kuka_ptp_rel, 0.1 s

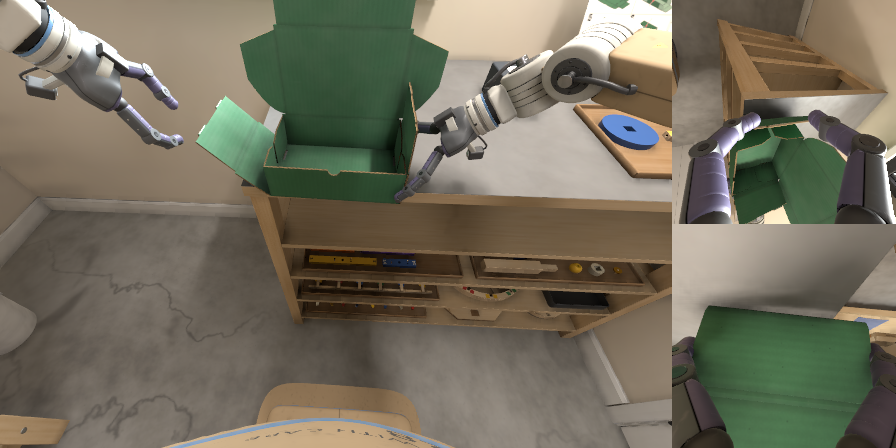R joints 102 24 -107 65 -38 40 -30, 543 -84 31, 7 72 -69, -100 2 -8, 126, tips 0 -89 135, 0 88 137. L joints 131 51 -107 105 -69 11 -17, 497 292 138, 47 -22 -85, 87 30 40, 50, tips 0 34 146, 0 -33 146. Torso joints 388. Base. Head 3 52. Camera 109 6 389, 61 4 -79, 6 -100 0

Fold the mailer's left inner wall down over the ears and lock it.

R: PTP_REL {A1 0.01, A2 0.03, A3 0.02, A4 0.06, A5 -0.01, A6 -0.04, A7 0.01}
L: PTP_REL {A1 -1.25, A2 -1.66, A3 0.04, A4 -3.34, A5 1.05, A6 1.62, A7 -2.44}
L: GRIP(49.5)
